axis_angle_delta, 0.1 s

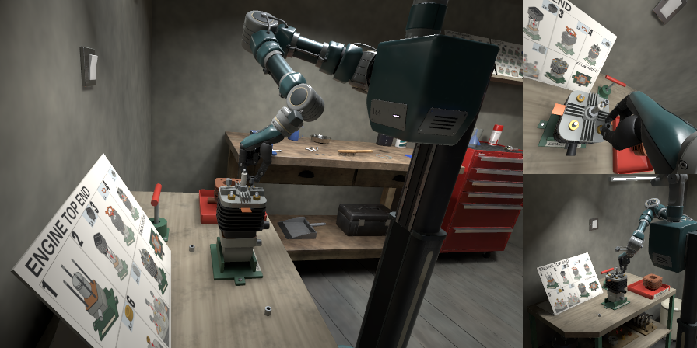R 404 -46 1028, -1 -1 -100, 94 -35 0, 2, tips 15 35 123, 16 58 125, 7 45 63, -11 43 56, -22 41 51. Base. Camera 574 645 1265, -26 -92 -30, -97 23 12

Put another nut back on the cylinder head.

position: 0.0 0.0 -0.2; gripper: 0.0; thumb: 0.2 1.2 -0.4; index: 0.2 -1.2 -0.4; middle: 0.0 0.0 0.0; ring: 0.0 0.0 0.0; little: 0.0 0.0 0.0
base: 0.0 0.0 0.0
